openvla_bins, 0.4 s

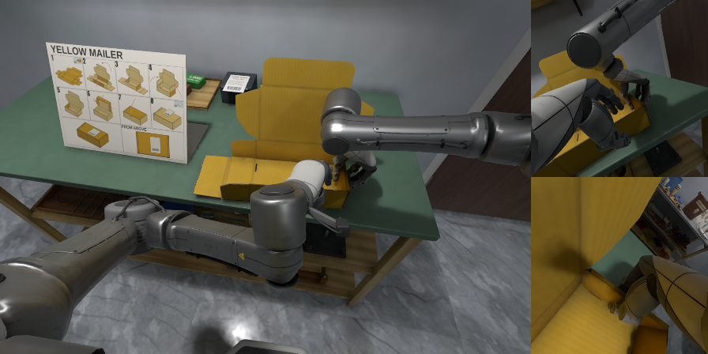R 217 5 699, -23 65 73, 97 19 14, 4, tips 15 30 133, 24 50 134, 7 50 134, -11 50 129. L 126 39 564, 32 41 85, -24 91 -34, 48, tips 13 -18 134, 25 -83 135, 7 -83 135, -11 -83 131. Base. Camera 562, 0 -65 -76

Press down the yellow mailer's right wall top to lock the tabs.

129 128 128 128 128 128 1 128 128 128 128 129 129 128 128 128 128 128 128 173 122 142 156 149 154 121 128 128 128 128 128 128 128 128 128 128 128 128 128 128 128
